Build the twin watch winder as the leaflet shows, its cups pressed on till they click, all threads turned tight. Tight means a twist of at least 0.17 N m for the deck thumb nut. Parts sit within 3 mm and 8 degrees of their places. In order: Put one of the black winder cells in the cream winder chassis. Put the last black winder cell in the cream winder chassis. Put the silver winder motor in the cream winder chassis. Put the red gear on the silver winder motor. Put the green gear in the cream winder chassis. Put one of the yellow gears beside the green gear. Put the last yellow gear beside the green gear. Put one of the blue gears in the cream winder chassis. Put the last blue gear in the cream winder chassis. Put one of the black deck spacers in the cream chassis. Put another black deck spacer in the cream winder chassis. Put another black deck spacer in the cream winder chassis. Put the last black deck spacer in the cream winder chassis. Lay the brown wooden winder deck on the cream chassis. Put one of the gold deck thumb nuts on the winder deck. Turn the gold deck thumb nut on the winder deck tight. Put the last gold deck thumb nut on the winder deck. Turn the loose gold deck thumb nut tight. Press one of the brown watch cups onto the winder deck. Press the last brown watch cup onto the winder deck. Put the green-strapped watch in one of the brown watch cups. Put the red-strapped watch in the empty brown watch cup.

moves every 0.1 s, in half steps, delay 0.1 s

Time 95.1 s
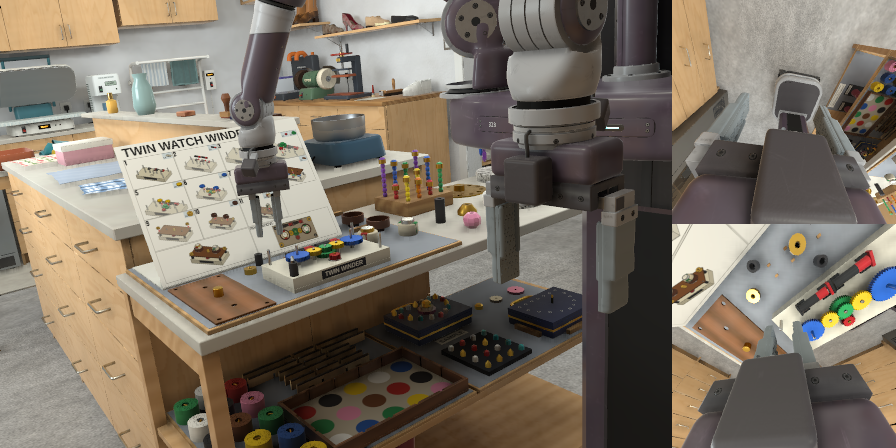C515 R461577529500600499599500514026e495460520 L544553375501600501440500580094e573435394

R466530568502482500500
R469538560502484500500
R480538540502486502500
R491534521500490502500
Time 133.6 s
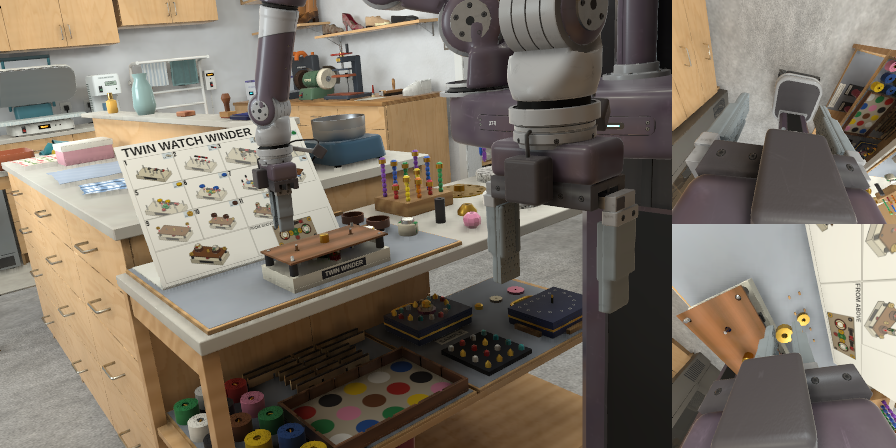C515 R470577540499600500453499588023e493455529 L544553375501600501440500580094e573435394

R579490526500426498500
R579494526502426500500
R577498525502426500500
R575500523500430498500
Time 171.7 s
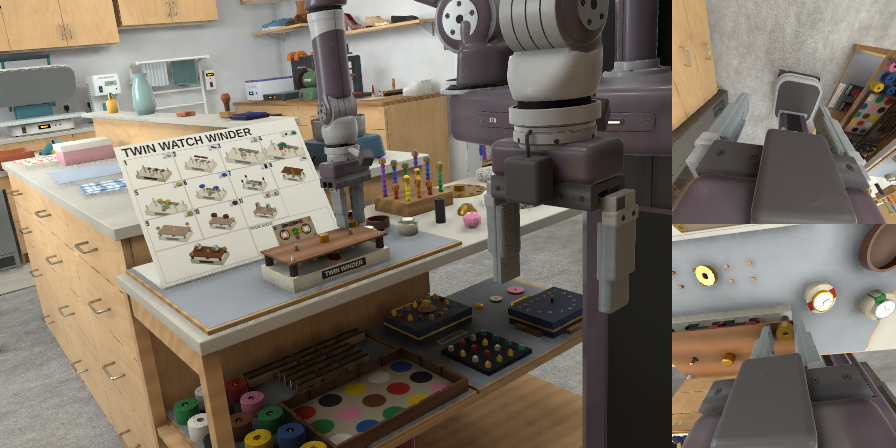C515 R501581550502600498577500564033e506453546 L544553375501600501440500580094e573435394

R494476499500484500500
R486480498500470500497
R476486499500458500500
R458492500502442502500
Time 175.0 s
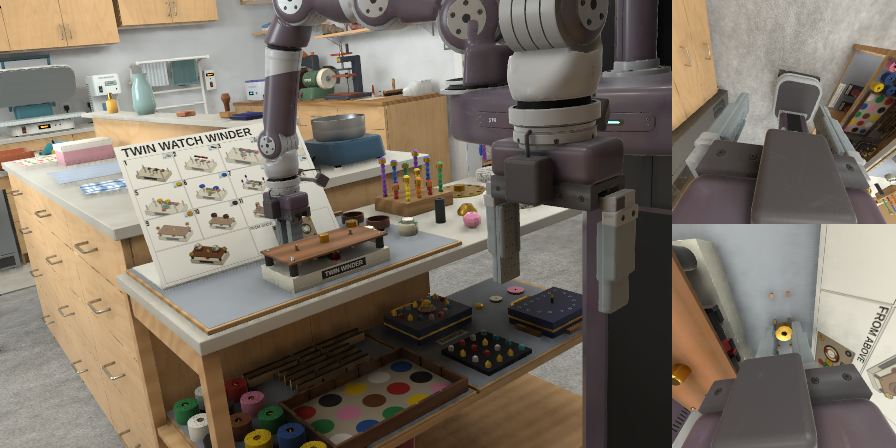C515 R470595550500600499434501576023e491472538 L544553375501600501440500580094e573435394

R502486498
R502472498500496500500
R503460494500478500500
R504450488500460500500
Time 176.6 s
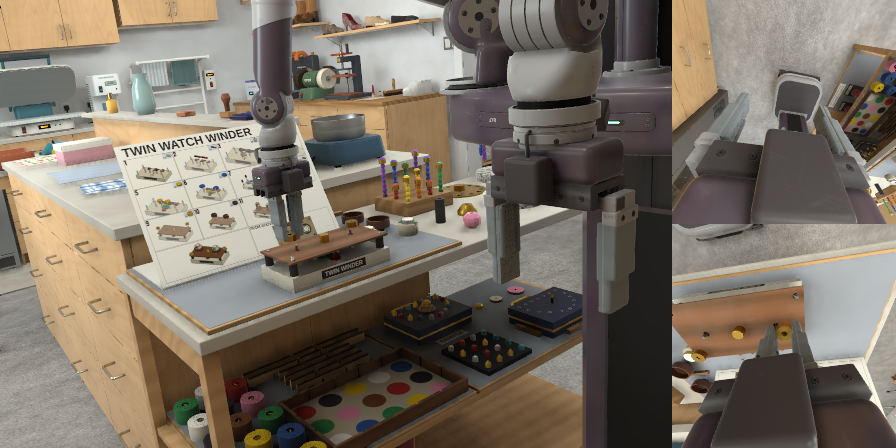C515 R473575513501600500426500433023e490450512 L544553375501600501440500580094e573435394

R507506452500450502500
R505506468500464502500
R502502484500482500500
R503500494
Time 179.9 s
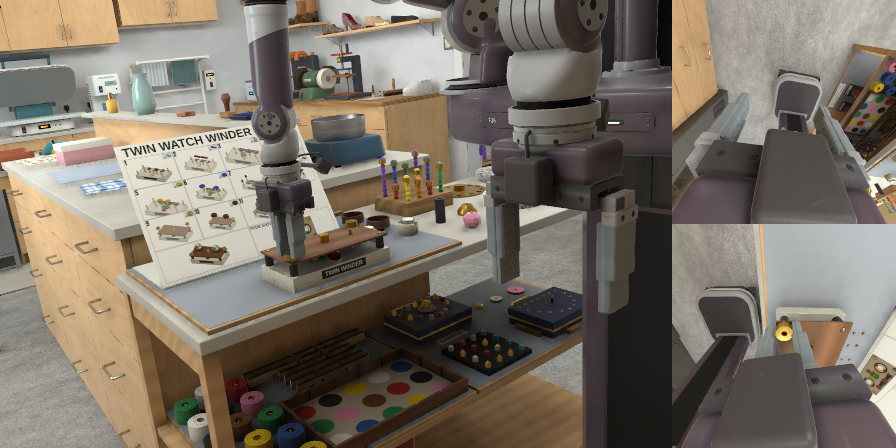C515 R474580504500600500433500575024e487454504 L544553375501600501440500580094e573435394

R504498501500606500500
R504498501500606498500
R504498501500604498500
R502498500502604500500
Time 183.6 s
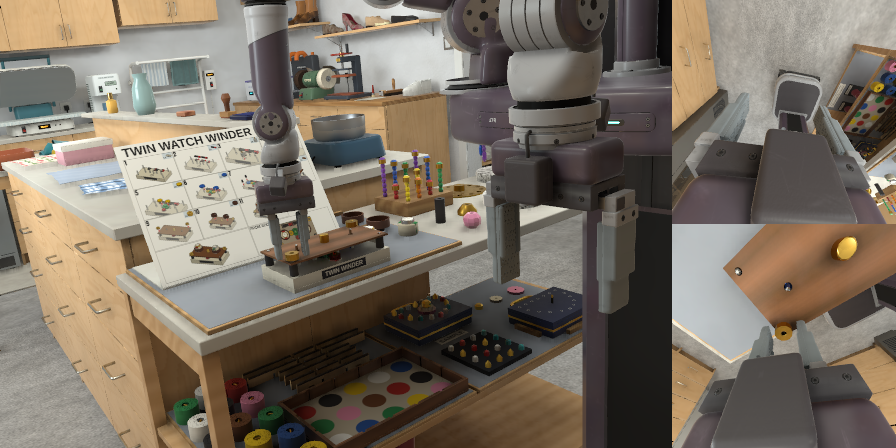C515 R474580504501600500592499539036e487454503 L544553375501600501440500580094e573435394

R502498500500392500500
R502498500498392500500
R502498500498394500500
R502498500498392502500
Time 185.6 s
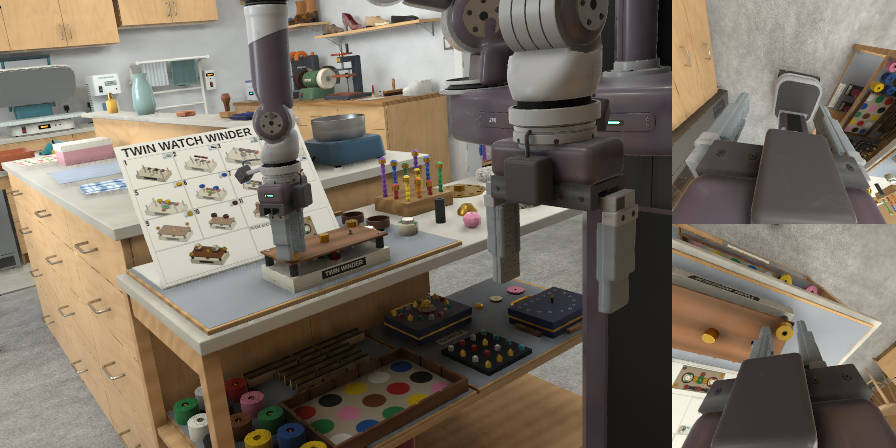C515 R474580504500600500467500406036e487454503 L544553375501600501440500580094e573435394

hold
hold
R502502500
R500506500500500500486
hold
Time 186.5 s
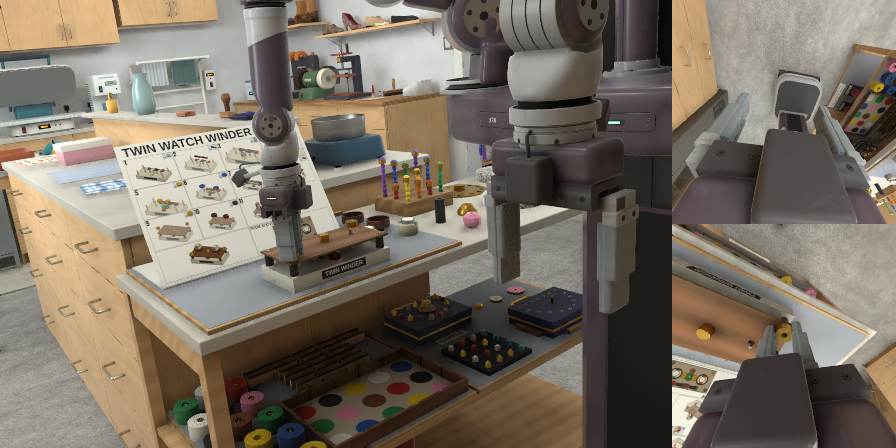C515 R474581504501600500468500405024e486455503 L544553375501600501440500580094e573435394

R502498500500586500500
R502498500500604500500
R502498500500606500500
R502498500500606500500
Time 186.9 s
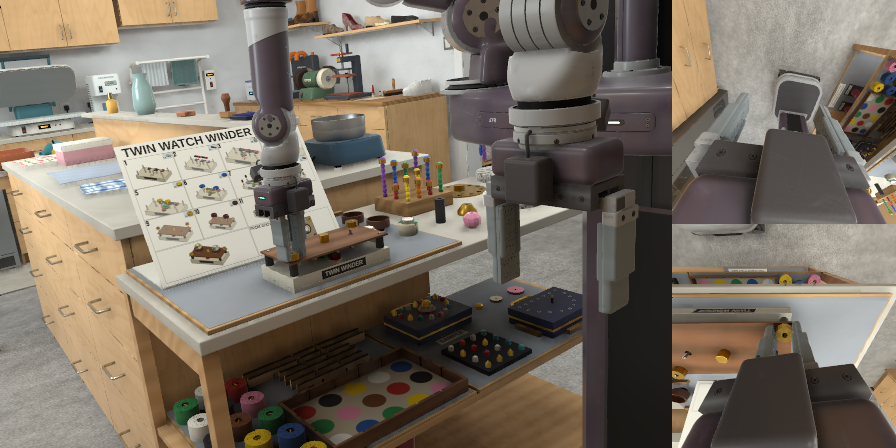C515 R474581504500600500417500444024e486455504 L544553375501600501440500580094e573435394

R502498500500608500500
R504498501500608498500
R504498501500608498500
R504498501502608498500
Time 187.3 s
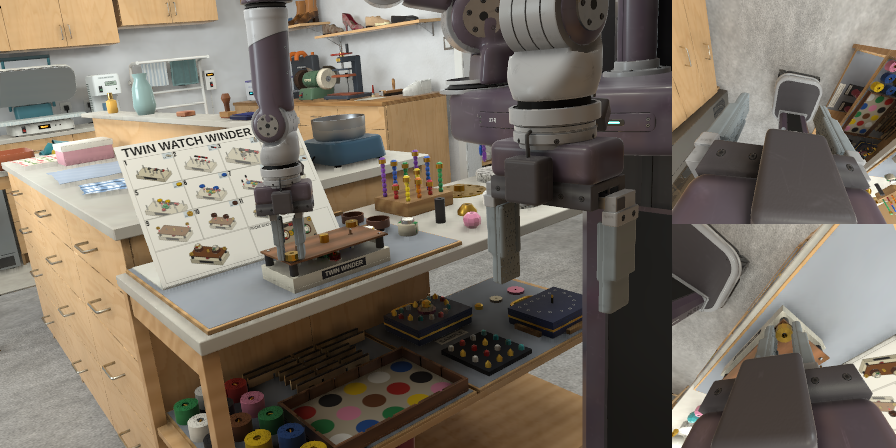C515 R474581504500600499401500513024e486455504 L544553375501600501440500580094e573435394

R504498501502608498500
R504498501500606500500
R504498501500608500500
R504498501500608498500
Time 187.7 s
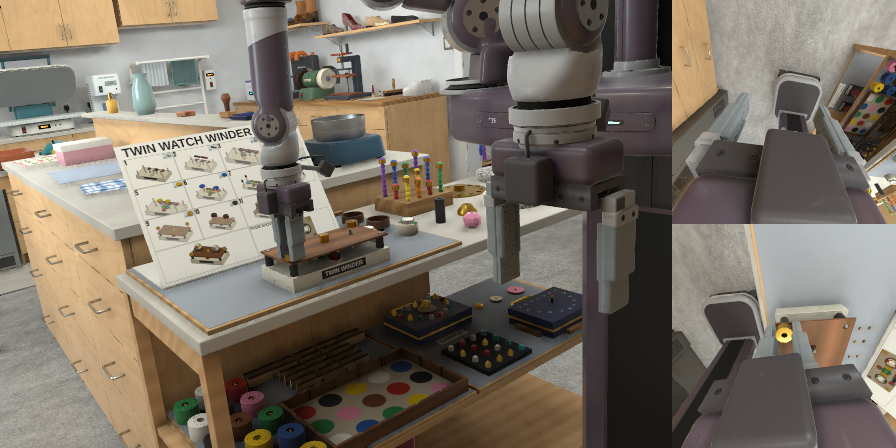C515 R474581504500600499450501586024e486455504 L544553375501600501440500580094e573435394

R504498501500610498500
R504498501502610498500
R504498501502608498500
R504498501500608498500
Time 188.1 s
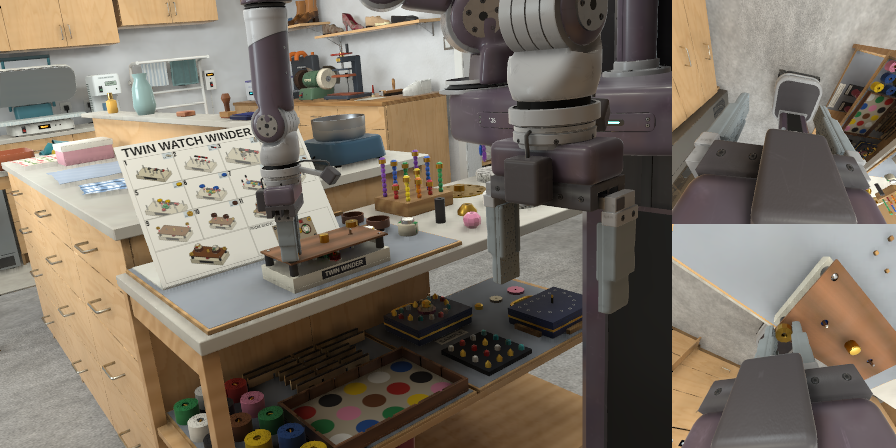C515 R474581504500600499520501598024e486455504 L544553375501600501440500580094e573435394

R504498501500608498500
R504498501502610498500
R504498501502606500500
R504498501502608500500
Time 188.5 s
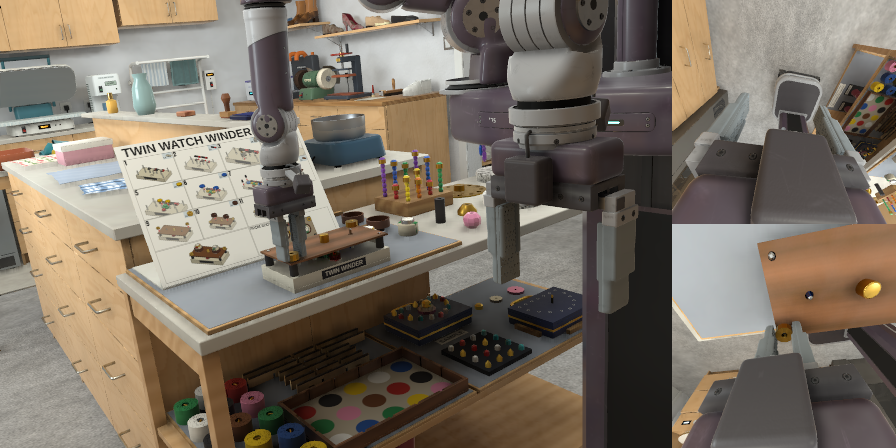C515 R474581504500600499590500543024e486455504 L544553375501600501440500580094e573435394

R504498501500608498500
R504498501500608498500
R502498500502608498500
R502498500502608498500
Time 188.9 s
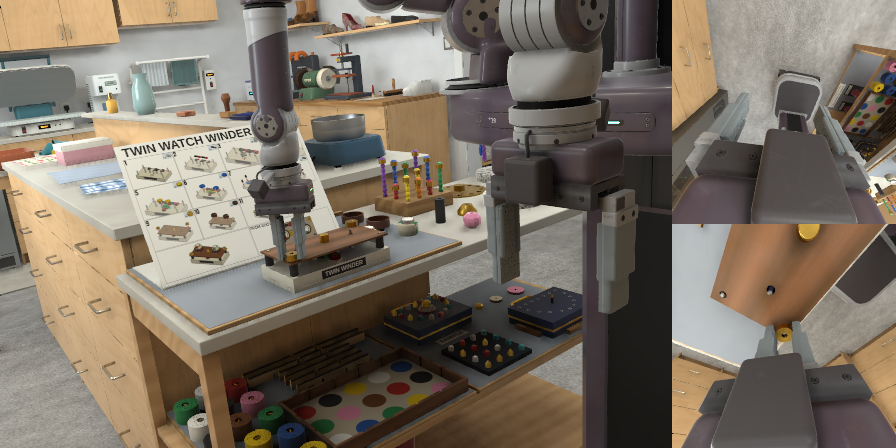C515 R474581504500600499596499473024e486455504 L544553375501600501440500580094e573435394

R502498500502608500500
R502498500502606500500
R502498500502598500500
R502498500502562500500
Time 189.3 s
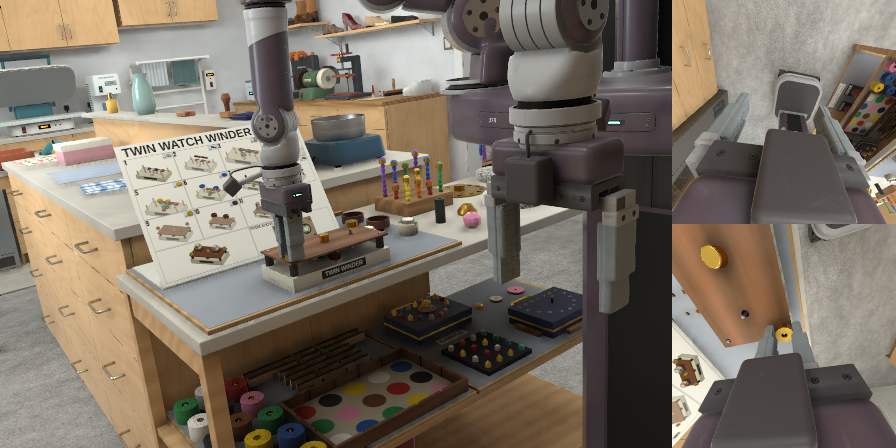C515 R474581504500600499537499407024e486455504 L544553375501600501440500580094e573435394

hold
hold
R502498500500500500500
hold
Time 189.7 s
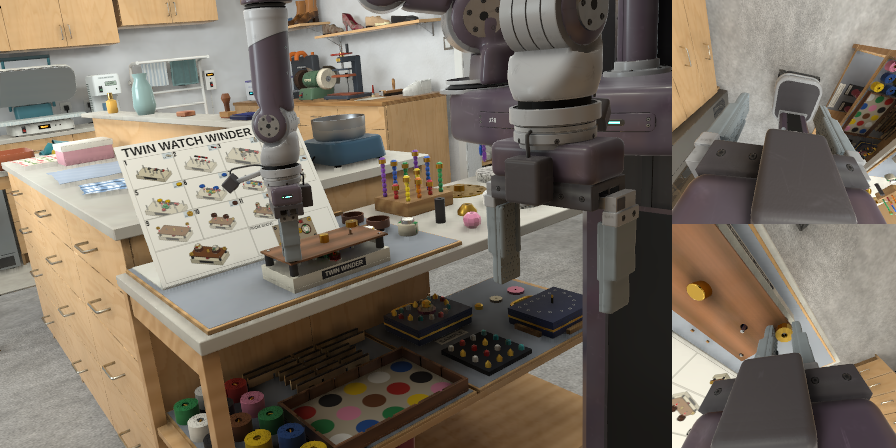C515 R474581504500600499520499402024e486455504 L544553375501600501440500580094e573435394

hold
R502498500500500500512
hold
hold
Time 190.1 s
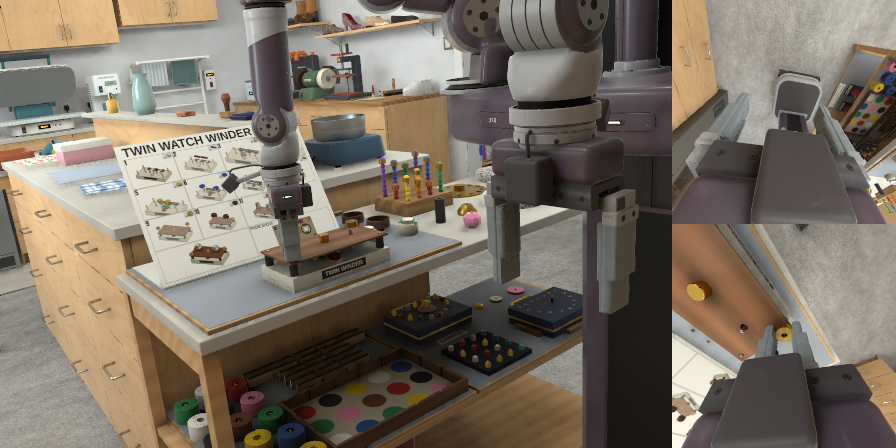C515 R474581504500600499520499402036e486455504 L544553375501600501440500580094e573435394

hold
R504498499500492500500
R504498499500454500500
R504498501500414500500
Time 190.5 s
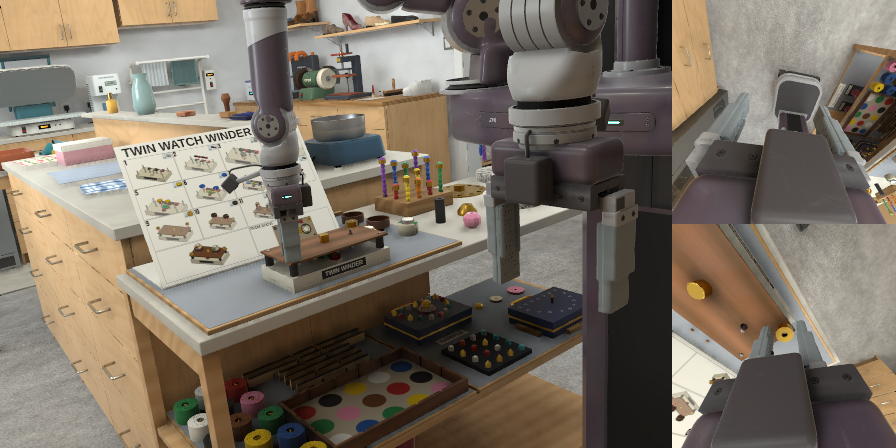C515 R474581504501600499526499404036e486455504 L544553375501600501440500580094e573435394

R502498500500396502500
R502498500500394502500
R502498500500394500500
R502498500500394500500
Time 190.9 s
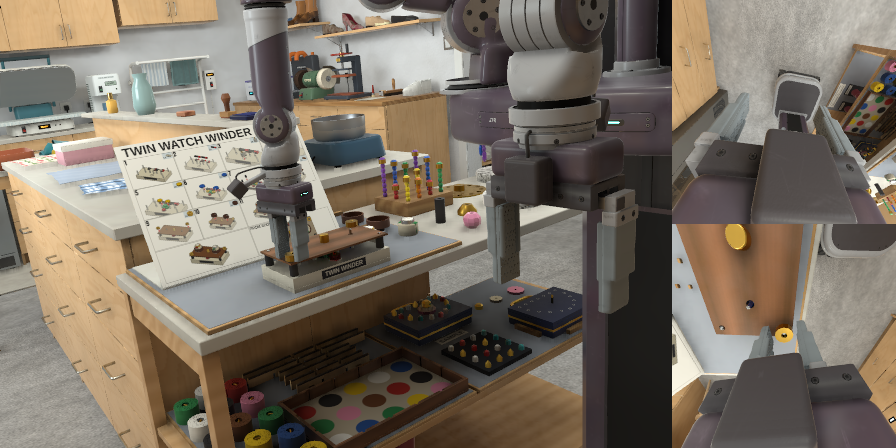C515 R474581504500600500587500451036e486455503 L544553375501600501440500580094e573435394

R502498500498392500500
R502498498498394500500
R502498498498392500500
R502496500498394500500
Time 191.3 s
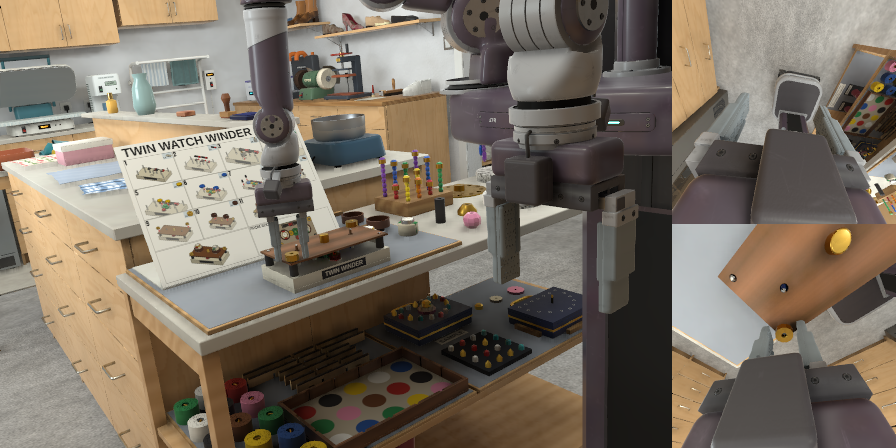C515 R474581504500600500595500530036e486455503 L544553375501600501440500580094e573435394

R502496500500394500500
R504498501500392502500
R502498500498394500500
R502498500498394500500
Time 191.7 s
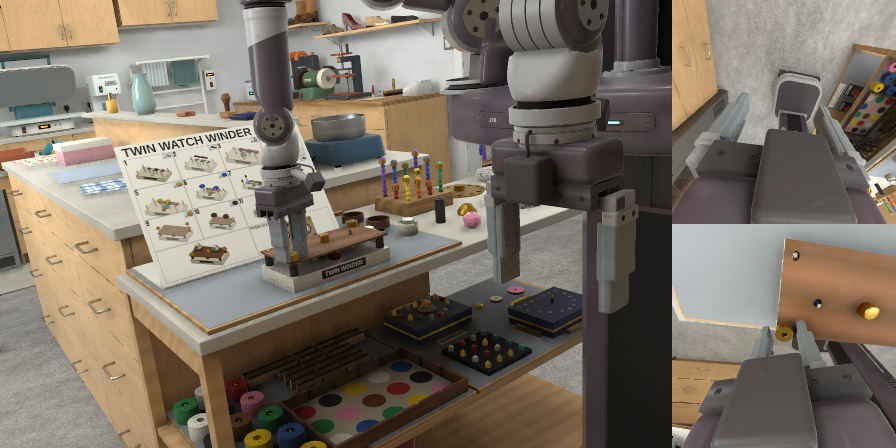C515 R474581504500600500542500591036e486455503 L544553375501600501440500580094e573435394

R502498500498394500500
R502498500500394500500
R502498500500392502500
R502498498498392500500
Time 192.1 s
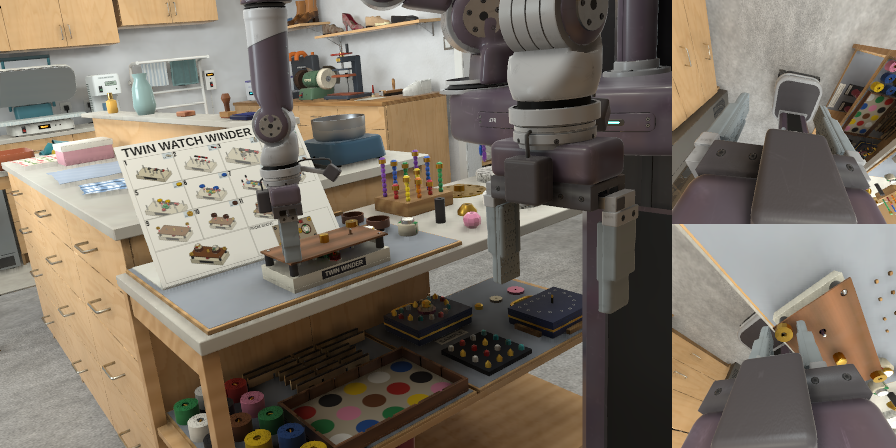C515 R474581504500600500463500593036e486455503 L544553375501600501440500580094e573435394

R502498498498394500500
R502498500498394502500
R502498500500394502500
R502496500500394500500
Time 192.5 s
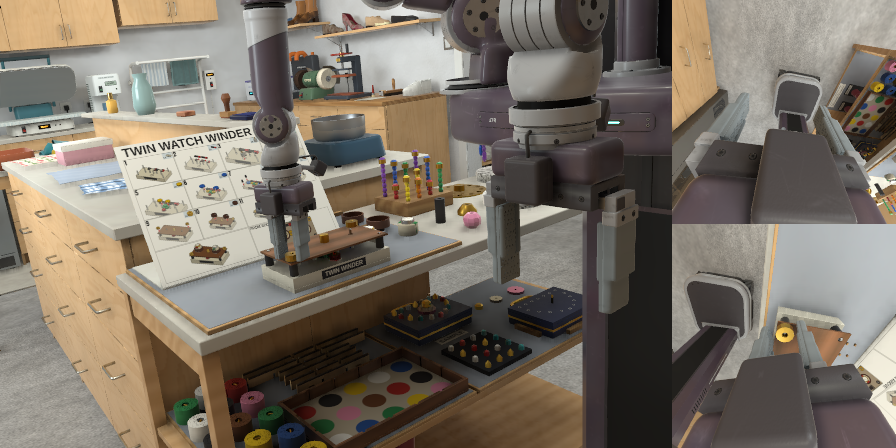C515 R474581504500600500407500536036e486455503 L544553375501600501440500580094e573435394

R502496500500392500500
R502498500498392500500
R502498500498392500500
R502498500498392502500
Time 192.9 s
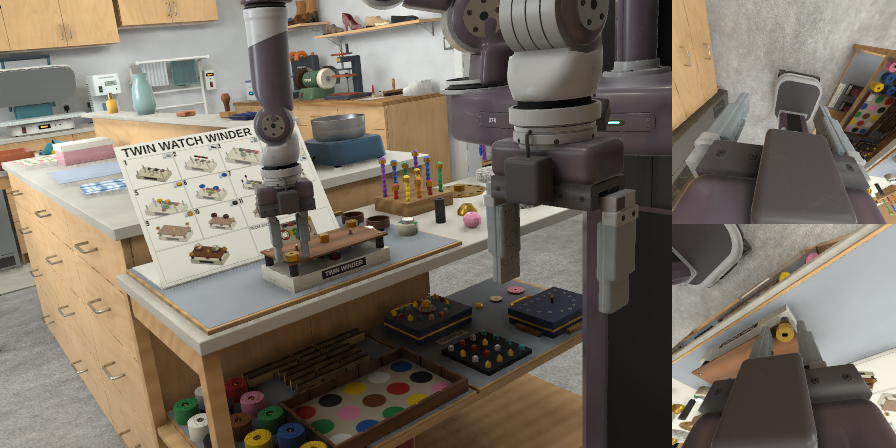C515 R474581504501600500410501456036e486455503 L544553375501600501440500580094e573435394

R502498500498392502500
R502498500498400500500
R502498500498440500500
R502498498500480500500
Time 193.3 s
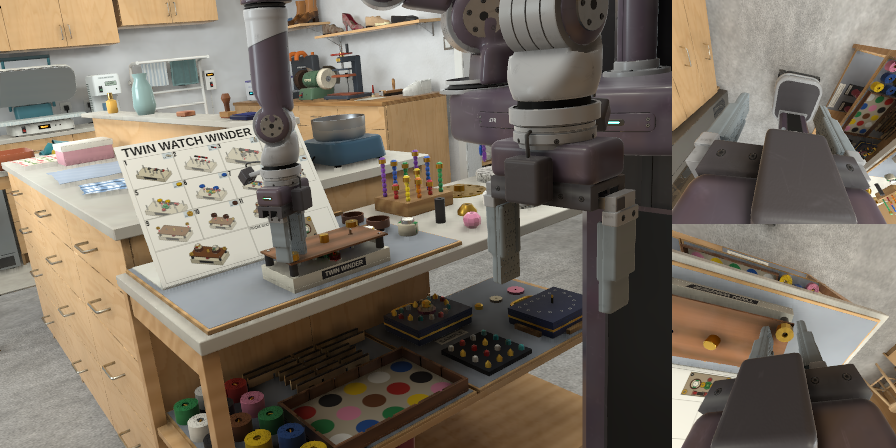C515 R474581504501600500459500409036e486455504 L544553375501600501440500580094e573435394

hold
hold
R502498500500500502486
hold
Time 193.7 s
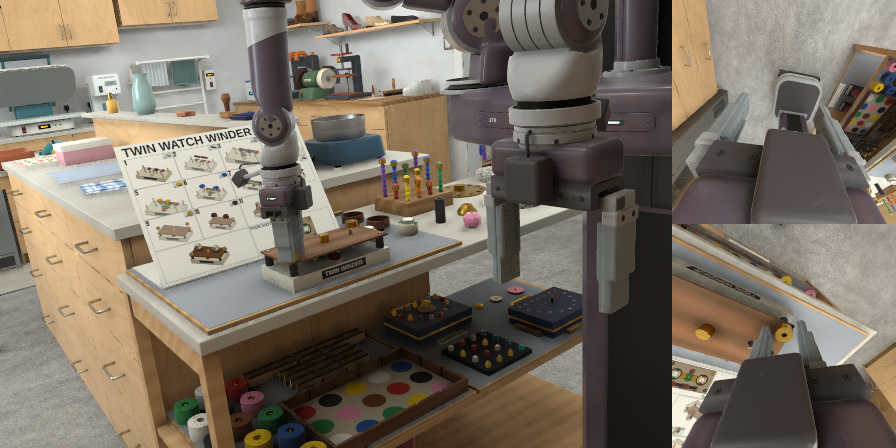C515 R474581504501600500468500405036e486455503 L544553375501600501440500580094e573435394

hold
hold
R502498498500508500500
R502498498500546500500
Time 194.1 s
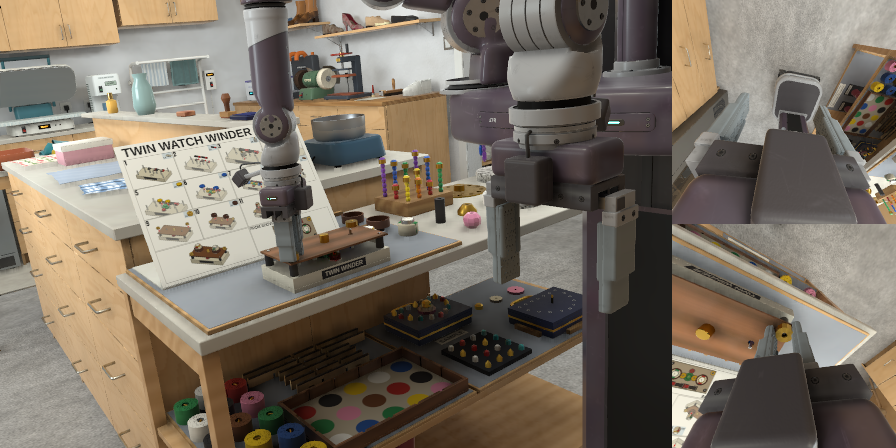C515 R474581504500600500467500406024e486455503 L544553375501600501440500580094e573435394

R502498500500586500500
R502498500500604500500
R502498500500606500500
R502498500500608500500
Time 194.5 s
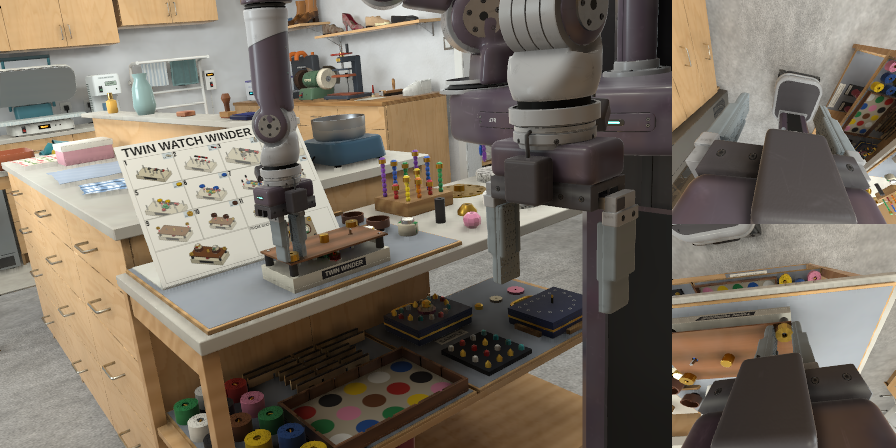C515 R474581504500600499412500452024e486455504 L544553375501600501440500580094e573435394

R502498500500608500500
R502498500500608498500
R502498500500606498500
R502498500502606498500
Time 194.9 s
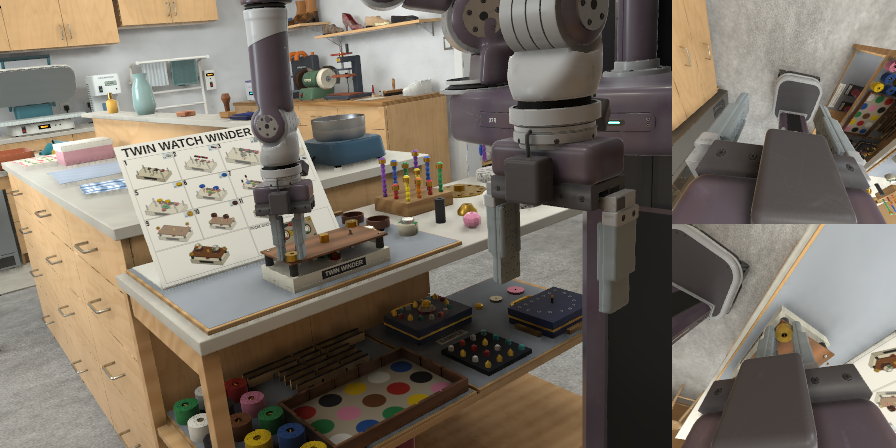C515 R474581504500600499405501532024e486455504 L544553375501600501440500580094e573435394

R502498500502608498500
R502498500502608500500
R502498498500608500500
R502498498500610500500
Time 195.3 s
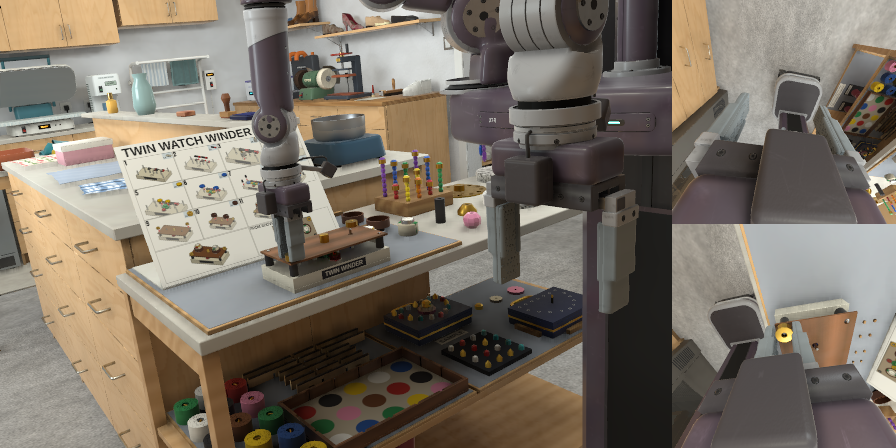C515 R474581504500600499459501591024e486455504 L544553375501600501440500580094e573435394

R502498500500608498500
R502498500500606498500
R502498498502606498500
R502498498502608500500
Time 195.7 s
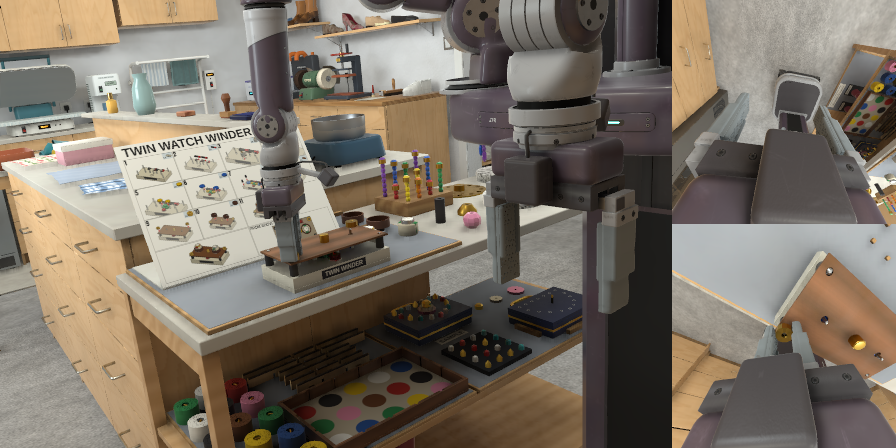C515 R474581504500600499539500592024e486455504 L544553375501600501440500580094e573435394

R502496498500608500500
R502496498500606498500
R502496498500608498500
R502496500502608500500
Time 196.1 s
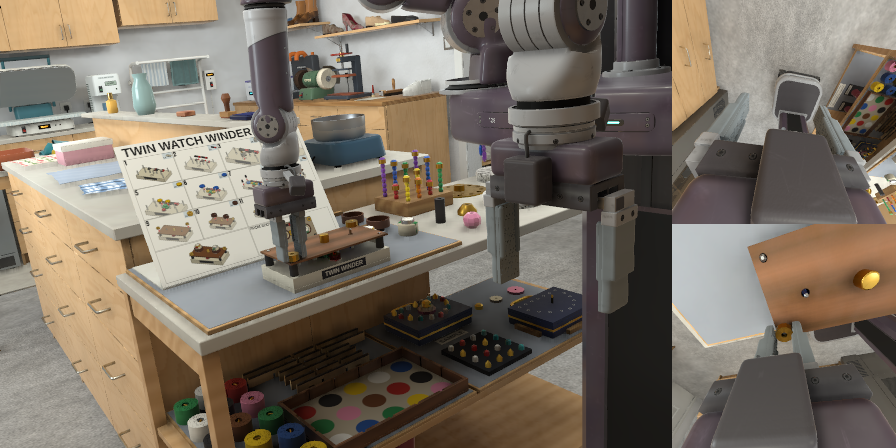C515 R474581504501600499594500534024e486455504 L544553375501600501440500580094e573435394

R502496500502608500500
R502496500500606498500
R502496500500608498500
R502496500502608500500
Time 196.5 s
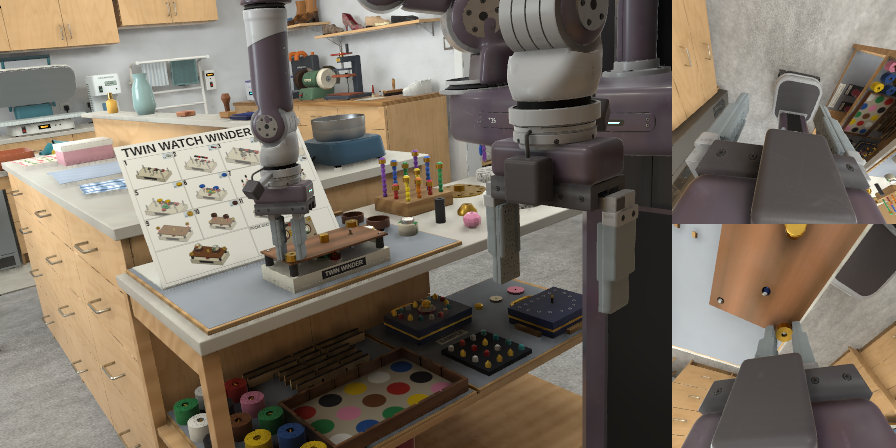C515 R474581504501600499589499454024e486455504 L544553375501600501440500580094e573435394

R502496500502606500500
R502496500502606500500
R502496500502600498500
R504496499502562498500
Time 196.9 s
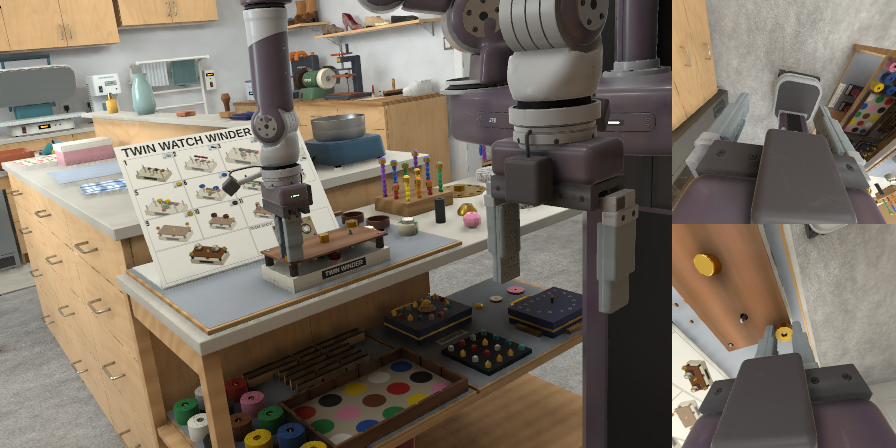C515 R474581504500600499529499404024e486455504 L544553375501600501440500580094e573435394

R504496499502522500500
hold
hold
R504498499500500500512
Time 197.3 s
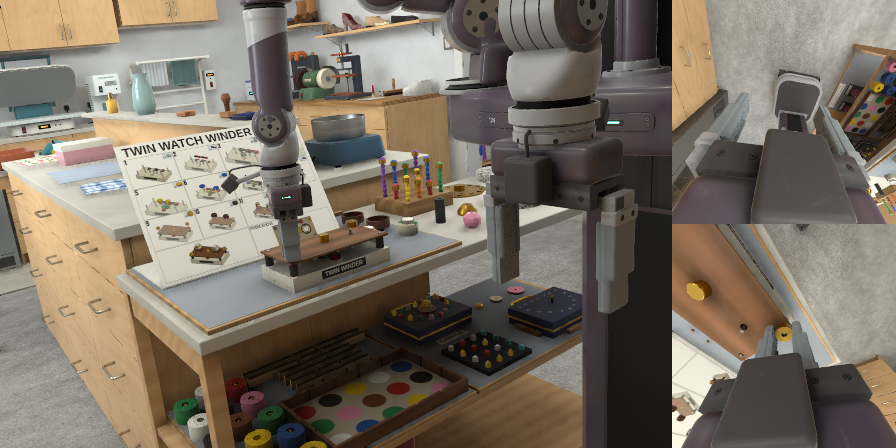C515 R474581504500600500520500402024e486455504 L544553375501600501440500580094e573435394

hold
R502498500
hold
R502498500500492500500
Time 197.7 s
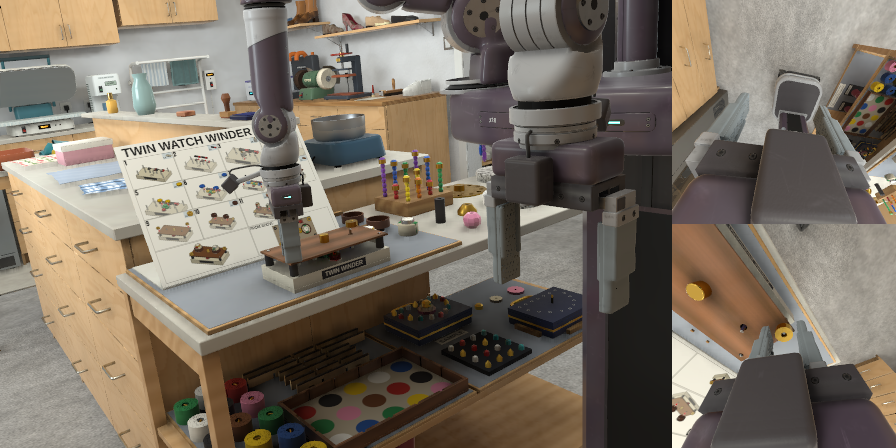C515 R474581504500600500520500402036e486455504 L544553375501600501440500580094e573435394

R502498500500454500500
R502498500500414500500
R502496498500396502500
R502496498500392502500
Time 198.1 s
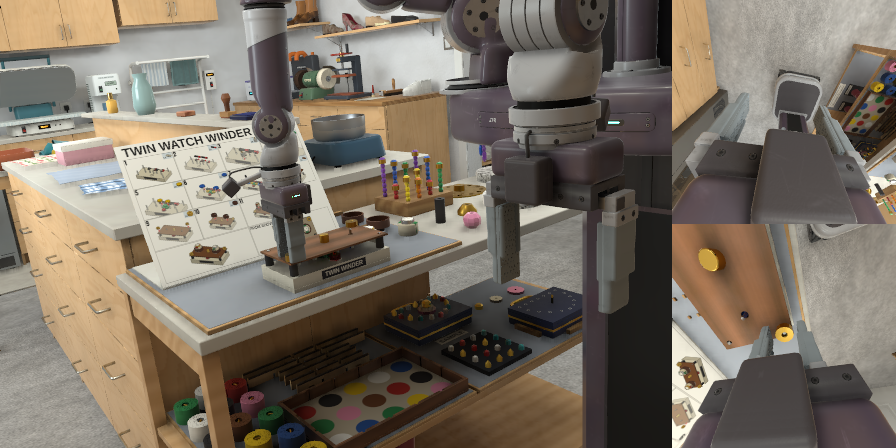C515 R474581504501600500559500420036e486455503 L544553375501600501440500580094e573435394

R502498500498392500500
R502498500498392500500
R502498500498392500500
R504498501500392500500
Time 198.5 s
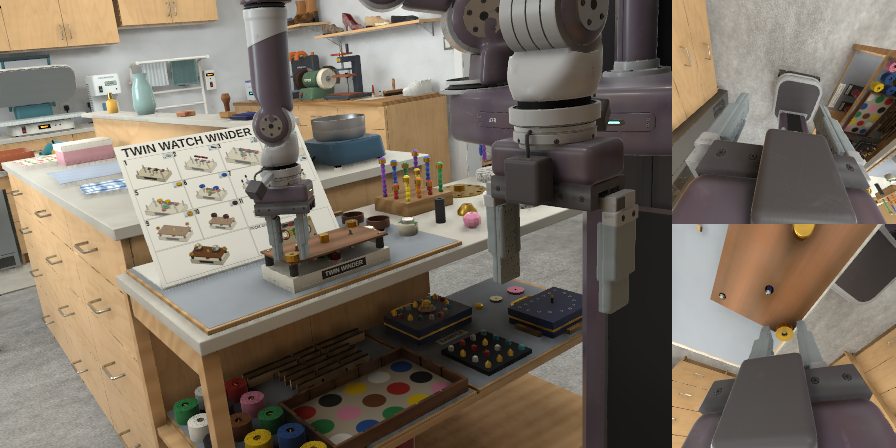C515 R474581504500600500600500500036e486455503 L544553375501600501440500580094e573435394

R504498501500394500500
R502498498498394500500
R502498498498392500500
R502498500498392500500
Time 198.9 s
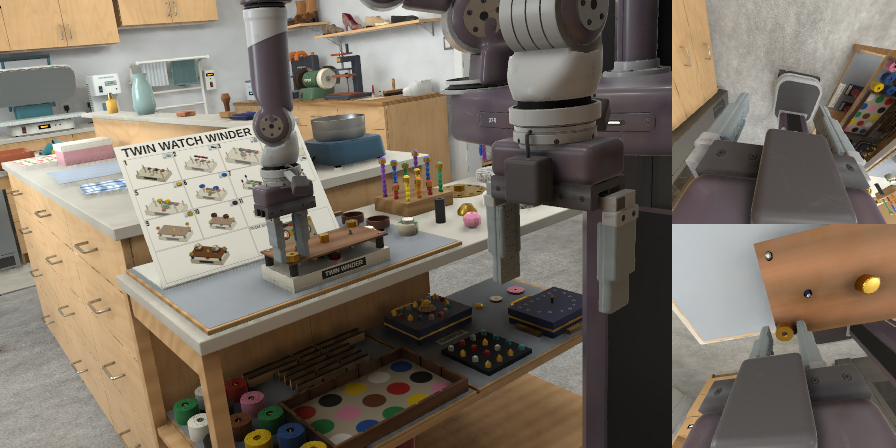C515 R474581504501600500576500565036e486455503 L544553375501600501440500580094e573435394

R502498500500392500500
R502498500500392502500
R502498500498392502500
R502498500498392500500
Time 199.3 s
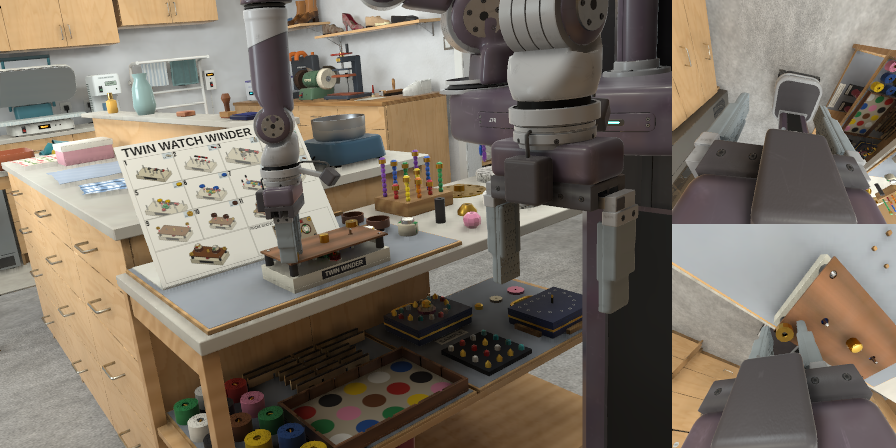C515 R474581504500600500503500600036e486455503 L544553375501600501440500580094e573435394

R502498500498392500500
R502498500500392500500
R502496500500392500500
R502496500498392500500
